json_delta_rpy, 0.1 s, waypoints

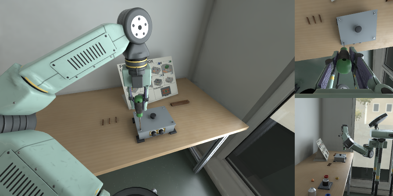R 540 -73 231, 0 0 -100, -17 -99 0, 31. Base. Head -16 37. Camera 239 -23 492, 77 -21 -61, -27 -96 0

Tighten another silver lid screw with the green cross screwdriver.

{"arm": {"position": {"x": -0.6, "y": -0.5, "z": -3.0}, "rotation": {"roll": 0.1, "pitch": -0.1, "yaw": -43.2}, "grip": 0.00}, "base": {"forward": 0.0, "left": -0.1, "turn_left": 0.0}, "head": {"pan": 0.1, "tilt": 0.0}}
